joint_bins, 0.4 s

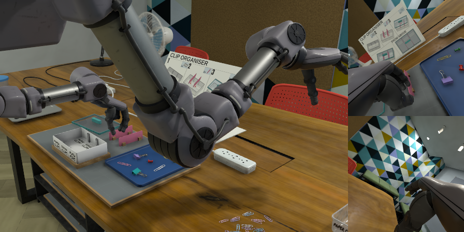R joints 25 0 95 150 55 -160, 691 -244 336, 47 -32 -82, 79 -27 55, 96, tips 15 -12 123, 26 105 124, 5 106 125, -16 106 122, -40 102 103. L joints -6 14 97 7 -54 10, 450 362 86, 0 0 -100, -99 -12 0, 21, tips 15 -29 125, 22 -65 125, 5 -65 125, -11 -40 66, -27 -37 60. Torso joints 566. Base. Camera -163 -626 589, 62 70 -37, 75 -66 0

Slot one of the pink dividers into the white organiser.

128 128 128 128 128 128 255 128 128 128 128 128 128 128 128 128 128 128 128 128 128 128 140 112 113 75 118 193 56 128 128 128 128 128 128 128 128 128 128 128 128 128 128 128 128 128 128 128
